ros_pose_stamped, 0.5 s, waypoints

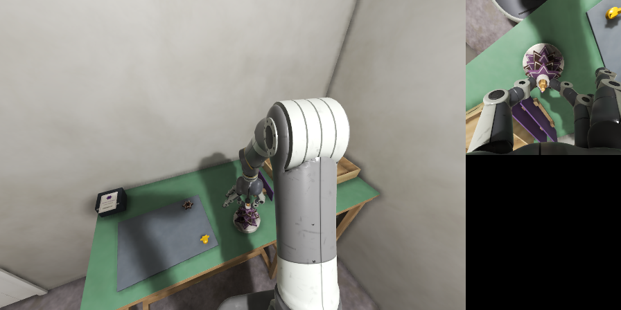R 523 -1 146, 0 0 -100, 35 94 0, 24, tips 0 -26 176, 30 104 172, 0 22 178, -30 104 173. Base. Camera 25 144 854, 77 -11 -63, -15 -99 0
pose: {position: {x: 0.5227, y: -0.0005, z: 0.1464}, orientation: {x: -0.176, y: -0.984, z: 0.002, w: 0.001}}
gripper: {position: 0.0243}
thumb: {thumb_x: 0.0000, thumb_y: -0.0256, thumb_z: 0.1762}
index: {index_x: 0.0303, index_y: 0.1044, index_z: 0.1723}
middle: {middle_x: 0.0000, middle_y: 0.0219, middle_z: 0.1783}
ring: {ring_x: -0.0303, ring_y: 0.1041, ring_z: 0.1728}
base: {forward: 0.0000, left: 0.0000, turn_left: 0.000}

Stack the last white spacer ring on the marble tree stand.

pose: {position: {x: 0.5228, y: -0.0004, z: 0.1452}, orientation: {x: -0.175, y: -0.984, z: 0.002, w: 0.001}}
gripper: {position: 0.0382}
thumb: {thumb_x: 0.0000, thumb_y: -0.0314, thumb_z: 0.1762}
index: {index_x: 0.0303, index_y: 0.1171, index_z: 0.1634}
middle: {middle_x: 0.0000, middle_y: 0.0299, middle_z: 0.1780}
ring: {ring_x: -0.0303, ring_y: 0.1189, ring_z: 0.1623}
base: {forward: 0.0002, left: 0.0000, turn_left: 0.000}
